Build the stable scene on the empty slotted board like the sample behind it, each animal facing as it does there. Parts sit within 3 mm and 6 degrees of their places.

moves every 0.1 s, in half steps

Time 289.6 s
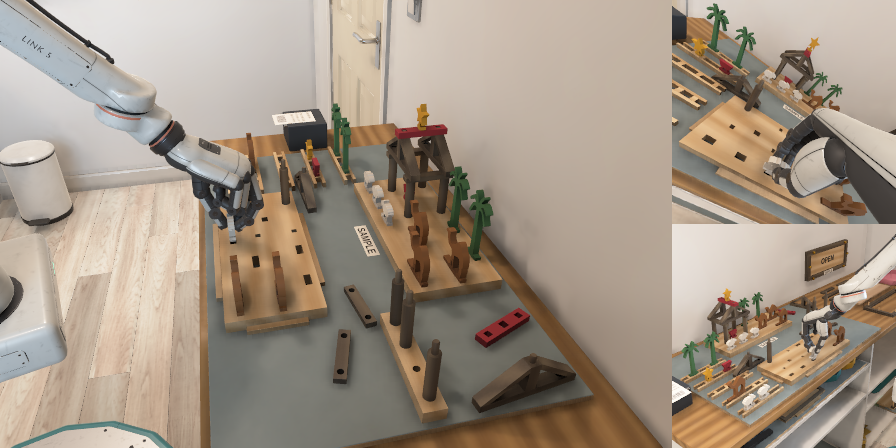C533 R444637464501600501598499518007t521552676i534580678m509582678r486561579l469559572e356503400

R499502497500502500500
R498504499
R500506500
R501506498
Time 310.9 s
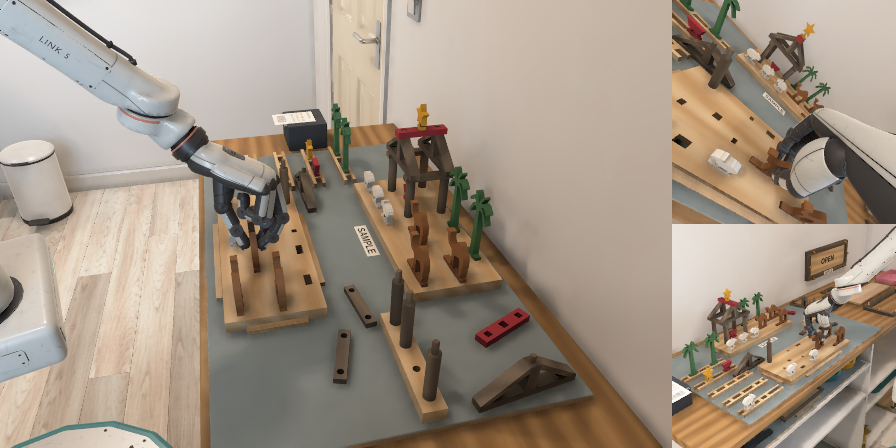C533 R458635446505598482598499522010t522550677i534581678m509582678r486561579l469560572e360503402

Rt500498500i500502500m500502500
Rt500498500i500502500m500502500
Rt500494500i500507500m500506500r500499502l500499502
Rt500493500i500509500m500508500r500498506l500498505
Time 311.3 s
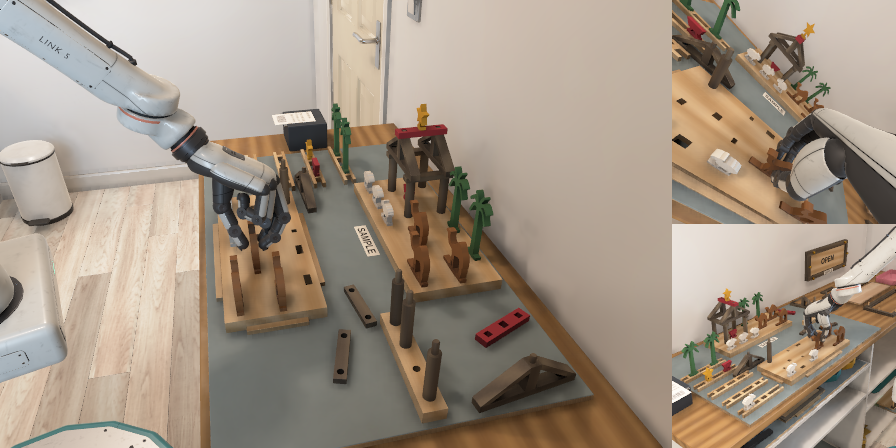C533 R458636446505598482598499522019t522546677i534585678m509586678r486561581l469559573e360503402

Rr500495507l501496506
Ri499504500r500498508l501498507
hold
Rr500500506l500500504
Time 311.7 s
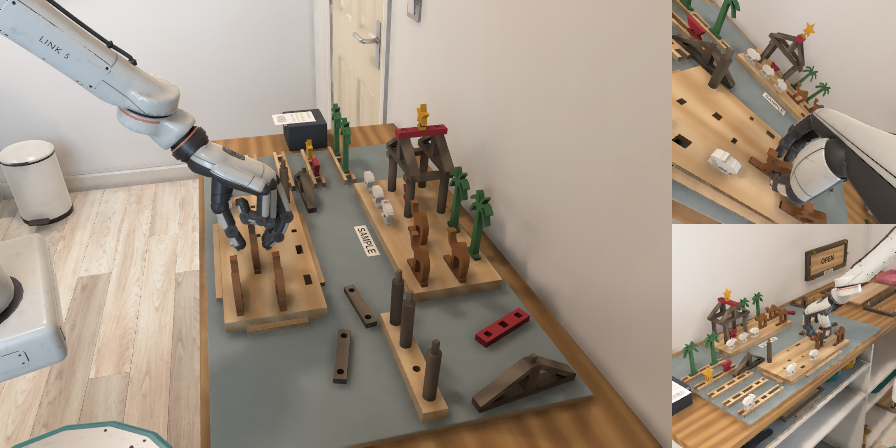C533 R458635446505598482598499522028t522542677i533591678m509591678r486558589l469556581e360503402

Rr500500503
Rr500500503l500500502
R500494500r500500502l501500502
R501482503l501500502
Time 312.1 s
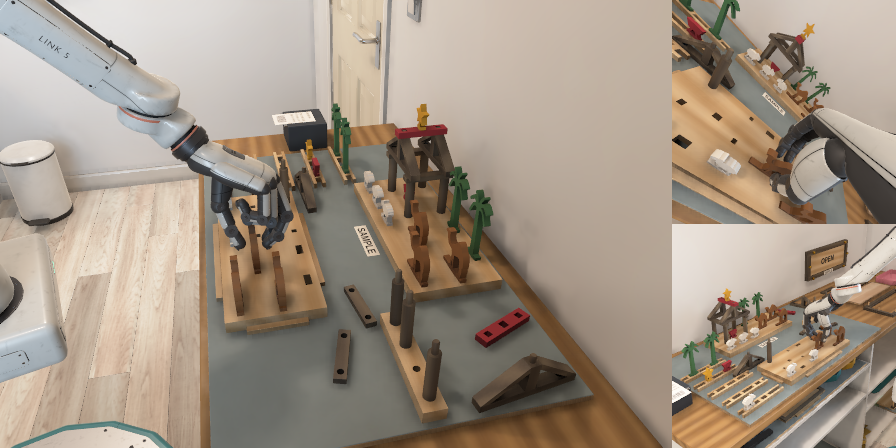C533 R458635447505598482598499522028t522542677i533591678m509591678r486557593l469556583e360503402

R503464506
R511444522502500501500
R518432542503500502500
R527436566
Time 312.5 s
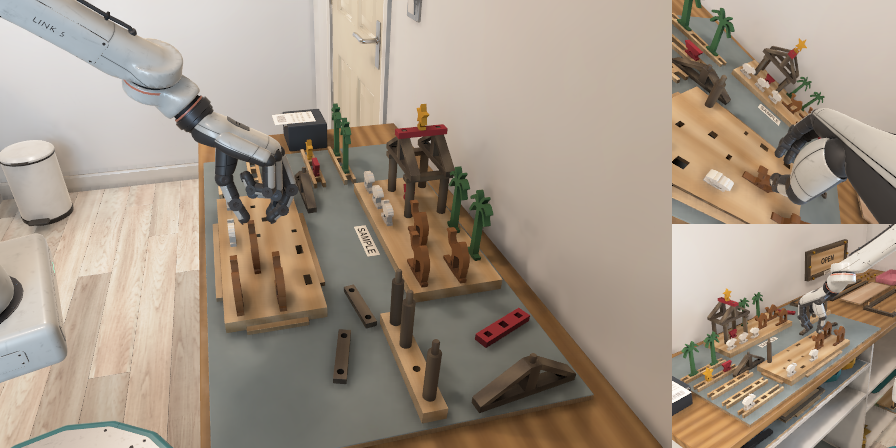C533 R461623454505599484598499522028t522542677i533591678m509591678r486557594l470556584e357503400

R534444581504498500500
R537456590506498501500
R538464591506500501500
R540472596506500501500
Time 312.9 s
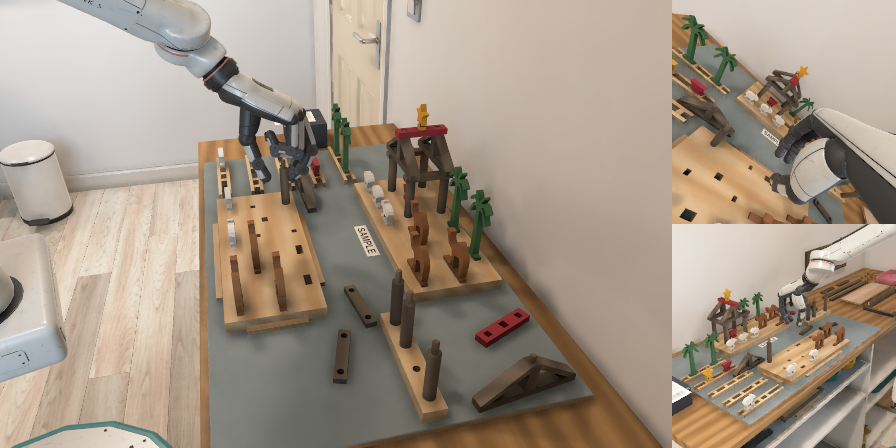C533 R469614474503599487598500522028t522542677i533591678m509591678r486557594l470556584e364504407

R540478596506498501500
R540480596506498501500
R540480596507498499500
R541480594507498499500
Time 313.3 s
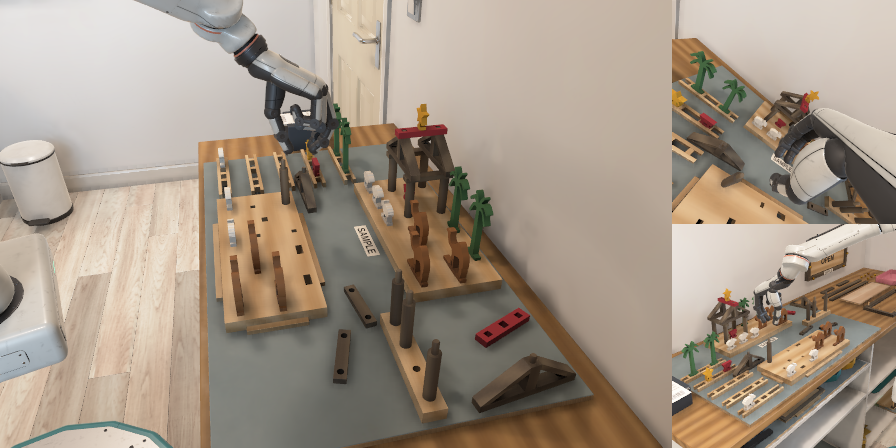C533 R477610496502599490597501523028t522542677i533591678m509591678r486557594l470556584e375508419

R539482593507500499500
R540480596507500499500
R541480594507498499500
R541480594507498499500
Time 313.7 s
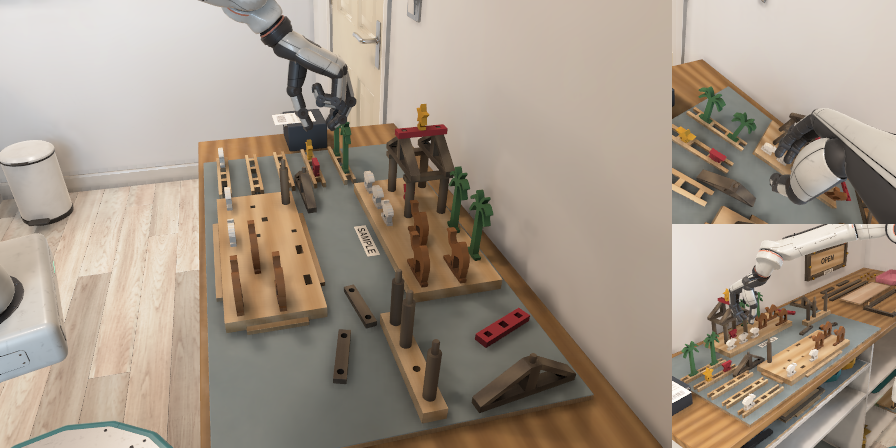C533 R486606518500600494597501524028t522542677i533591678m509591678r486557594l470556584e385516432

R543482595507500499500
R540486596509500500500
R539492593509498500500
R537510581
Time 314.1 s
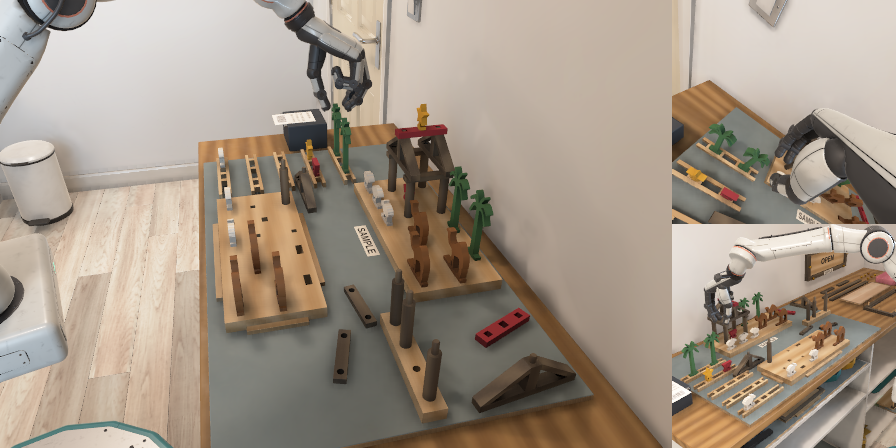C533 R494604539499600497597502525028t522542677i533591678m509591678r486557594l470556584e396530446

R530526565505500498500
R518534538
R508528514
R504514500504500498500
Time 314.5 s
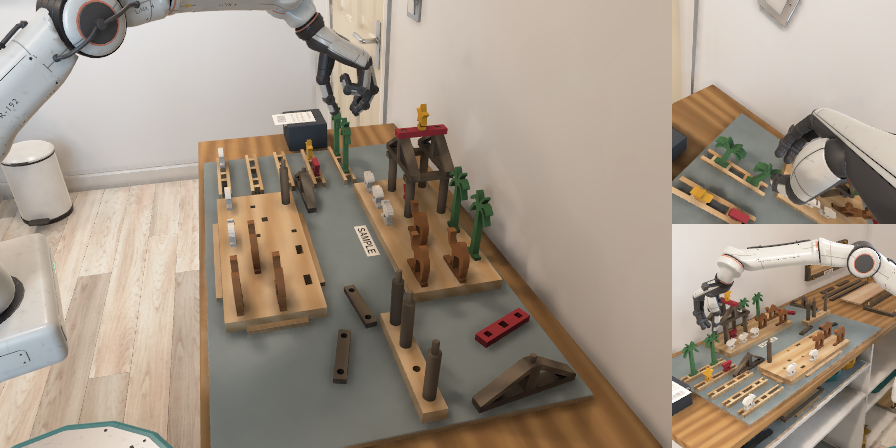C533 R497611547499600499597501525028t522542677i533591678m509591678r486557594l470556584e401542454

hold
hold
hold
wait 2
R498496496
